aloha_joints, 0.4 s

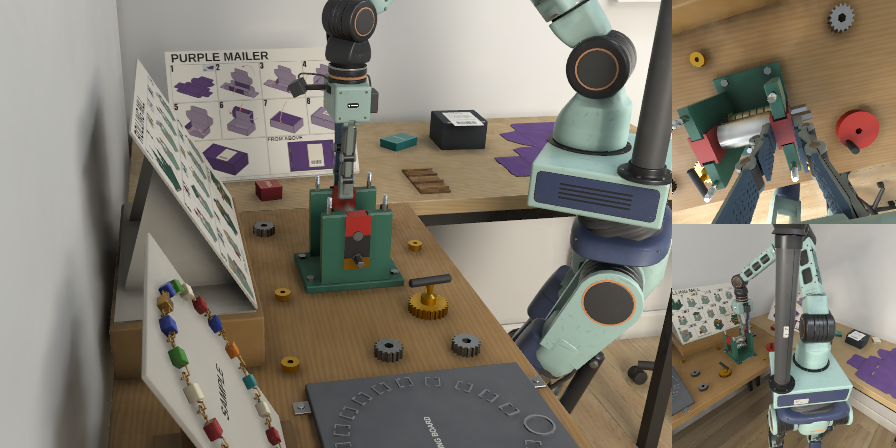R joints 2 37 52 109 -37 53 32, 394 285 148, 1 -1 -100, 60 -80 1, 23. Torso joints 389. Base. Camera -116 1446 633, 37 -83 -41, -91 -42 3
[0.027, 0.644, 0.908, 1.898, -0.653, 0.922, 0.560, 0.17, 0.389, 0.000, 0.000, 0.000]

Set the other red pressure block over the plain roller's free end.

[0.021, 0.650, 0.900, 1.901, -0.660, 0.911, 0.565, 0.00, 0.389, 0.000, 0.000, 0.000]
